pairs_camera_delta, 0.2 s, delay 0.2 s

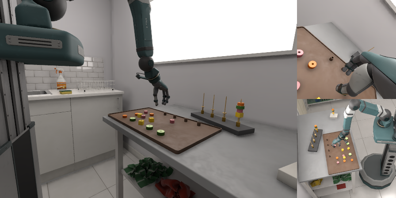R 68 22 786, -2 99 16, 80 -8 59, 37, tips 15 21 125, 23 73 125, 7 73 126. Base. Camera 257, 2 -99 -16

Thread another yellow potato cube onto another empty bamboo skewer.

position x=-88 y=+22 z=+36 rotation rx=+0.2 ry=-9.7 rz=-1.4 grip=-1 thumb thumb_x=+0 thumb_y=+0 thumb_z=+0 index index_x=+0 index_y=+0 index_z=+0 middle middle_x=+0 middle_y=+0 middle_z=+0 | base forward=+0 left=+0 turn_left=+0.0
